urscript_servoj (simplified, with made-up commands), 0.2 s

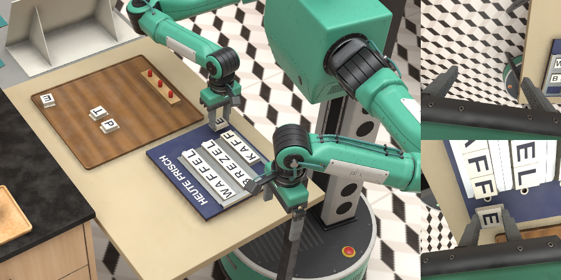R joints 74 17 -86 125 -103 98 7, 357 14 59, 0 0 -100, 98 18 0, 37. L joints 141 84 -123 107 100 -106 23, 453 531 251, -1 0 -100, 0 -100 0, 110. Torso joints 583. Base. Camera 1032 1350 1421, -32 -65 -69, -91 40 4
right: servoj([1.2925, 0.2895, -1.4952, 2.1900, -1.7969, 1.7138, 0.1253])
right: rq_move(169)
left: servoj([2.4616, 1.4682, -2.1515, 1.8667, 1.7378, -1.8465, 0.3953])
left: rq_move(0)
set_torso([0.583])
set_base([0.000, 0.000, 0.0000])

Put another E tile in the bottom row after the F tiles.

right: servoj([1.2899, 0.2821, -1.5015, 2.1873, -1.7980, 1.7120, 0.1072])
right: rq_move(190)
set_base([0.000, 0.000, 0.0002])
